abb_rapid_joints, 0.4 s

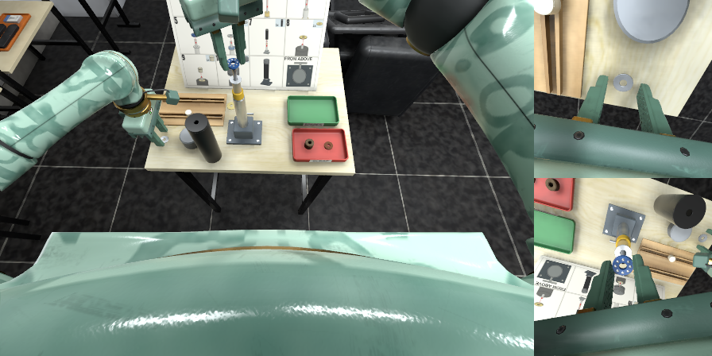R joints 95 -3 -76 72 129 -129 92, 485 66 1029, -1 -1 -100, -47 88 0, 24. L joints 47 48 -52 99 94 -111 -16, 463 299 802, -1 1 -100, -100 2 1, 37. Torso joints 311. Base. Head 0 69. Camera 133 0 1320, 36 0 -93, 0 -100 0
T_ROB_R: MoveAbsJ [94.9,-3.1,-76.1,72.3,129.1,-129.0,92.3], vmax, fine, tool0;
T_ROB_R: g_MoveTo 23.6;
T_ROB_L: MoveAbsJ [46.7,48.3,-52.2,98.8,93.6,-110.6,-16.2], vmax, fine, tool0;
T_ROB_L: g_MoveTo 36.6;
Set_torso [311.0];
Set_base [0.0,0.0,0.0];
Set_head [0.1,68.7];

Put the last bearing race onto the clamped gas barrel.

T_ROB_R: MoveAbsJ [90.3,-3.0,-75.8,73.2,123.8,-127.7,91.2], vmax, fine, tool0;
T_ROB_R: g_MoveTo 19.0;
T_ROB_L: MoveAbsJ [45.7,47.9,-52.2,98.0,92.1,-109.2,-17.2], vmax, fine, tool0;
Set_base [-0.2,0.2,0.0];
